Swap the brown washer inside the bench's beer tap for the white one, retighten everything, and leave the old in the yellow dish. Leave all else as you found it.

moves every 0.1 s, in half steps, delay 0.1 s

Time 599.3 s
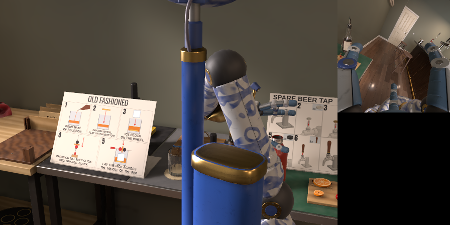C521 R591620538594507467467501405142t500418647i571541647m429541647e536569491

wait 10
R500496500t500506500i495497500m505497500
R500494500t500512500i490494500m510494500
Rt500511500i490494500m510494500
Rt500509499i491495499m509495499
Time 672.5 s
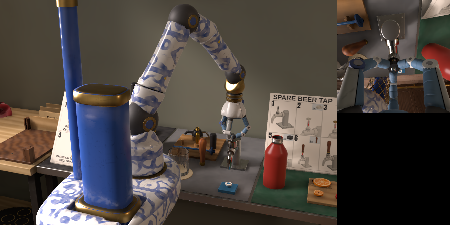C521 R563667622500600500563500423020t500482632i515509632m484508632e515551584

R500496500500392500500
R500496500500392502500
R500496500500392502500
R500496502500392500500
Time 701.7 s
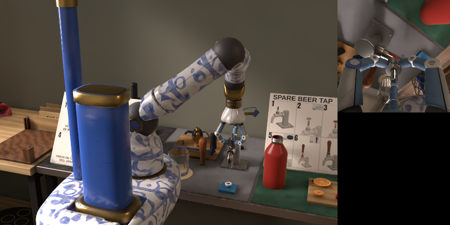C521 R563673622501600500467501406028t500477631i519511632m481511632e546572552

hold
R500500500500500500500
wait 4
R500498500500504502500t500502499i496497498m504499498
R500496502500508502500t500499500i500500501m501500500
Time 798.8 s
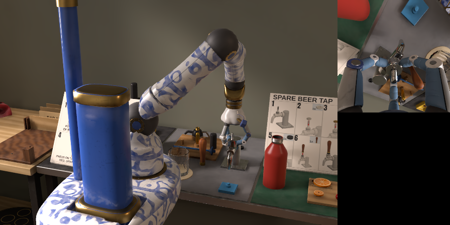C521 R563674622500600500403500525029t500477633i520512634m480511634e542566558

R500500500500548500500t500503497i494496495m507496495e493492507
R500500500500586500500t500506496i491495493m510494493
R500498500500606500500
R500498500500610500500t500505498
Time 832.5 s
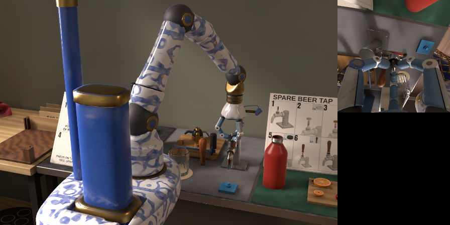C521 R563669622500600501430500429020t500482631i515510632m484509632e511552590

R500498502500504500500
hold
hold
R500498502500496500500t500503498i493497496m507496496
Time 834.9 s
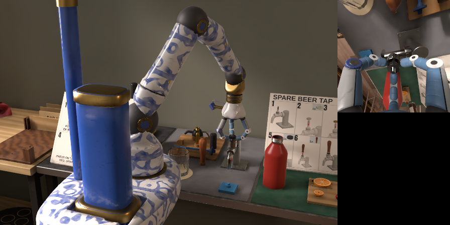C521 R563668622500600500586500552032t500476633i521512632m479512632e521552577

R498500500500394500500
R500500498500396500500
R500500500500394502500
R500500500500396502500e523510473
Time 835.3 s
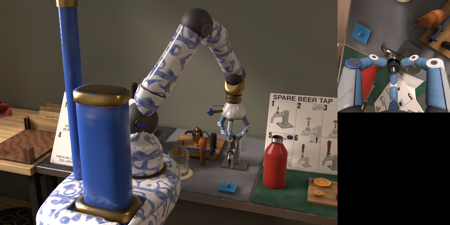C521 R563668622500600500526500597032t500476633i521512632m479512632e524553573

R500500500500396500500
R500500500502396500500
R500500500502396500500
R500500498500394500500
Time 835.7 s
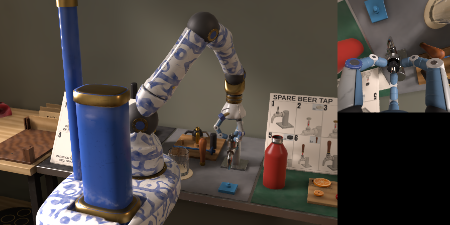C521 R563668622500600500452500587032t500476633i521512632m479512632e529556568

R500500498500400500500t500503500i498499500m502499500e525516474
R500498500500426500500t500505500i496498500m504498500
R500498500500454500500t500505500
R500500502500476500500t500504500i496497500m504498500
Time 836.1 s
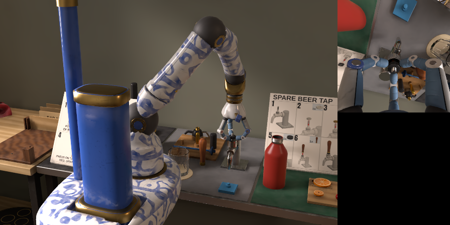C521 R563668622500600500408500540025t500480633i518511632m482511632e533559563

R500500500500490500500t500503500i496497500m504498500
R500500500t500498500i499499500m504498500
R500500500500510500500t500499499m501499499
R500502500500546500500t500502498i496497497m504498497
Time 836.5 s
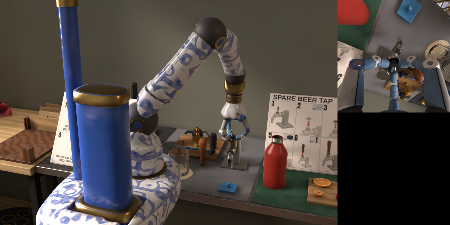C521 R563668622500600500407500536022t500480633i517510633m484509633e534559563

R500500500500586500500t500506497i492496495m507496495
R500500500500606500500t500506497i492496495m508495495
R500500500500608500500t500506497i491496495m508495495
R500498500500608500500e480490521
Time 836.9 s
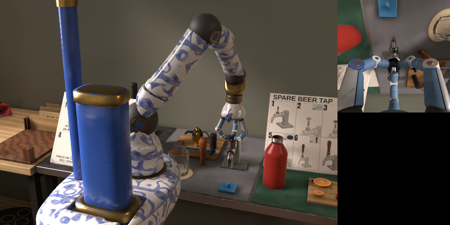C521 R563669622500600500444500583020t500481632i516509632m485509632e530556567

R500498500498608500500
R500500500498610500500
R500500500500610500500
R500498500500608500500
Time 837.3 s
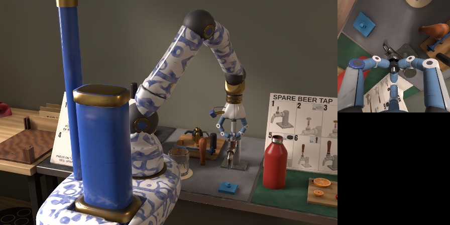C521 R563669622500600500521500598020t500482632i516509632m485509632e526554572

R500500500500608500500
R500500500500608500500
R500498500498608500500e487496516
R500500502498610500500
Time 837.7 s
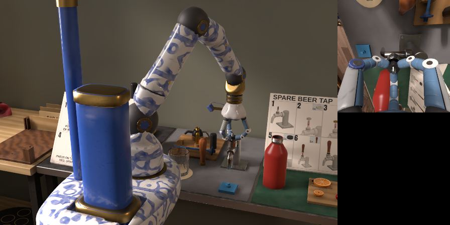C521 R563669622500600500589500545020t500482632i515509632m485509632e521553577

R500500502500608500500
R500498502500608498500
R500500500498610500500
R500500502498610500500
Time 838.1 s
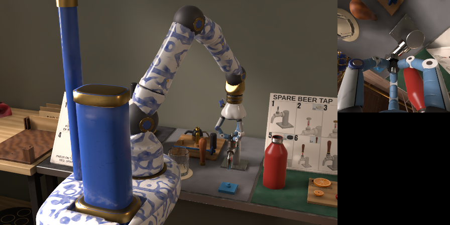C521 R563669622500600500595500469020t500482632i515509632m484509632e518552582

R500500502500610500500
R500498502500608498500
R500500502498608500500e489498514
R500500502498610500500
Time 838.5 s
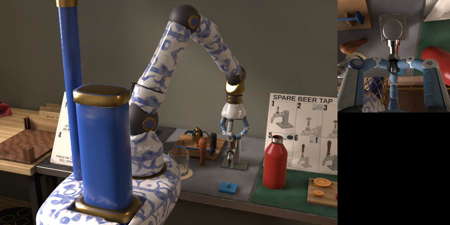C521 R563669622500600500553500415020t500482632i515509632m484509632e515552585

R500500502500610500500
R500500502500608498500
R500500502498608500500
R500500502498610500500
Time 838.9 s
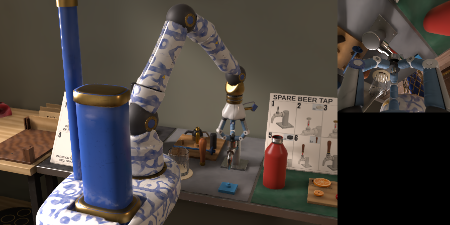C521 R563669622500600501476501403020t500482632i515509632m485510632e513552588

R500500502498602500500
R500498502500566500500
hold
hold
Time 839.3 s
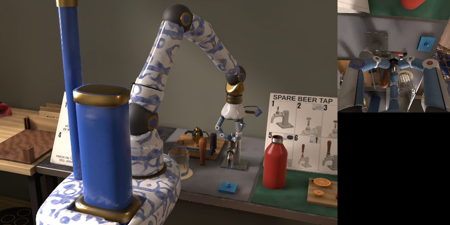C521 R563669622500600501426500433020t500482632i516509632m485510632e510552592

hold
Rt500502499i496498498m504497498
R500500502498494500500t500499500i499500500m501500500
R500500502500490500500i501500500m499500500
R500500502500480500500t500498500i501500500m498501500
R500500500500450500500t500498500i501501500
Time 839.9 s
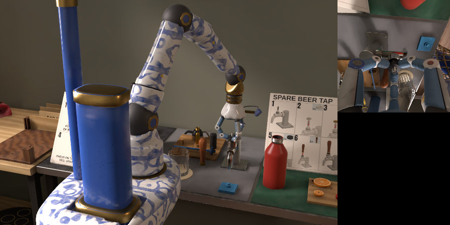C521 R563669622500600500428500431022t500481632i517510633m484510633e510552592

R500500500500418500500t500497500i502501500m497501500
R500500500500402500500t500496500i503501499m497502500
R500500500500400500500i503501499
R500500500500402500500m498501500
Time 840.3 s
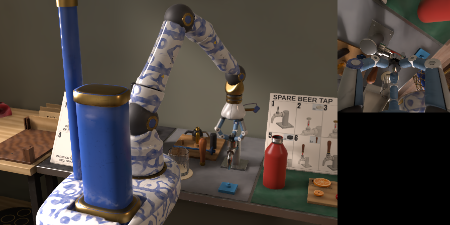C521 R563669622500600500471500404028t500478632i519511633m482511633e512552590

R500500498502402500500
R500500498502400502500i500500501m499500500
R500500500500404502500t500503501i498499501m502498500e516502478
R500500500500428500500t500505501i496498501m504497500
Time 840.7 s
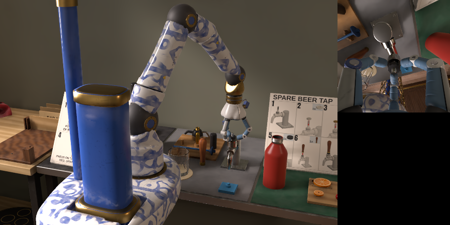C521 R563669622500600500549500413032t500476632i521512632m480512633e515552585

R500500500500456500500i496497500
R500498500500476500500t500504500i495497500m504497500
R500500500500488500500t500504500i495497500m500499500
R500500500502498500500i495497500
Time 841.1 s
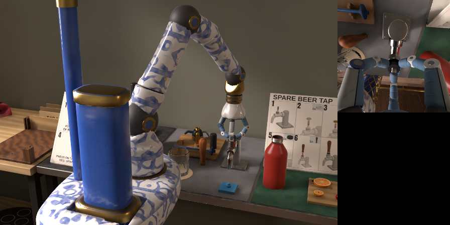C521 R563669622500600500573500431023t500481633i517510633m483510633e516552584

R500500500500504500500t500501498i497498497m505498497
Rt500504496i492495494m511495494
Rt500507494i489493491m514493491
Ri489494492m512493492
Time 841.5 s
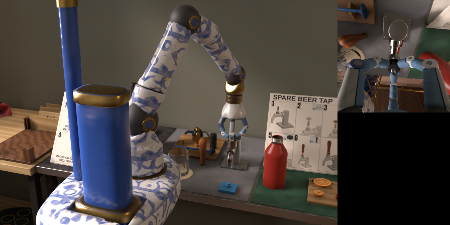C521 R563669622500600500573500431021t500482632i516509633m483509633e516552584

hold
R500498500500502500500m511494493
R500498500500518500500
R500498502500536500500
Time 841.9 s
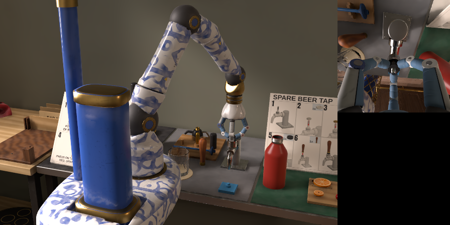C521 R563669622500600500571500430019t500482632i515508632m484509632e516552584

R500498502500544500500
R500498500500546500500i488495492m511492492
R500498500500546500500i489495493m511493493
R500498502500546500500t500507496i487494492m512492492
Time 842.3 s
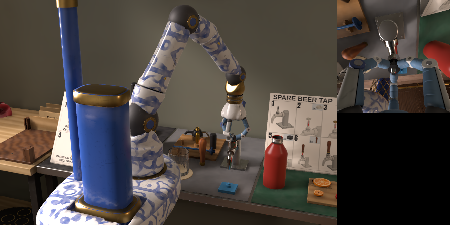C521 R563669622500600500542500409019t500483632i515508632m484509632e514552586

R500498502500546500500t500506496i489495493m511493493
R500498502500546500500t500507496i488495492m511492492
R500498502500546500500t500508495i486494491m513491491
R500498500500546500500t500509494i484494489m514489489
